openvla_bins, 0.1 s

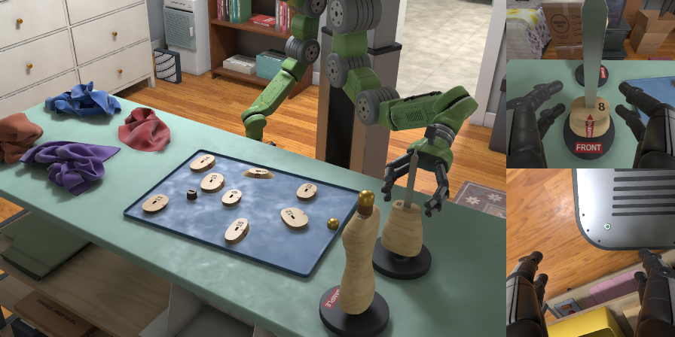R 5 40 2192, 1 85 52, 51 45 -74, 126, tips 18 -74 147, 18 74 147, -18 74 147, -18 -74 147. L 321 63 1199, -50 80 -33, -81 -30 50, 76, tips 18 46 147, 18 -46 147, -18 -45 147, -18 46 146. Base. Camera 1627, -1 -85 -52

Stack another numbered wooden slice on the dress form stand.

128 128 128 128 128 128 255 128 128 128 128 128 128 128 128 128 128 128 128 132 119 133 128 129 129 153 128 128 128 128 128 128 128 128 128 128 128 128 128 128 128
